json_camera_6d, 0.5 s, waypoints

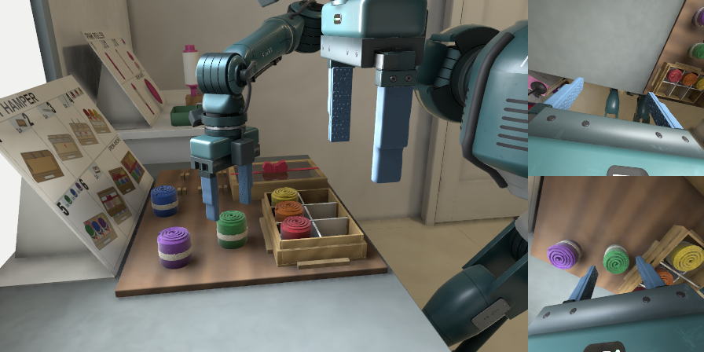R -56 46 674, 3 94 34, 62 -28 74, 68. L 86 -28 369, 3 94 35, -13 -34 93, 110. Base. Camera 357, -3 -94 -34
{"right": {"position": [-0.056, 0.046, 0.674], "rotation": [-0.788, -0.187, 0.587, 0.615, -0.281, 0.737], "gripper": 0.068}, "left": {"position": [0.086, -0.028, 0.369], "rotation": [-0.991, 0.068, -0.113, -0.129, -0.339, 0.932], "gripper": 0.110}, "base": [0.000, 0.000, 0.000]}

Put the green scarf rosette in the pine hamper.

{"right": {"position": [-0.056, 0.065, 0.680], "rotation": [-0.785, -0.183, 0.592, 0.619, -0.280, 0.734], "gripper": 0.043}, "left": {"position": [0.086, -0.028, 0.369], "rotation": [-0.991, 0.068, -0.113, -0.129, -0.339, 0.932], "gripper": 0.110}, "base": [0.000, 0.000, 0.000]}
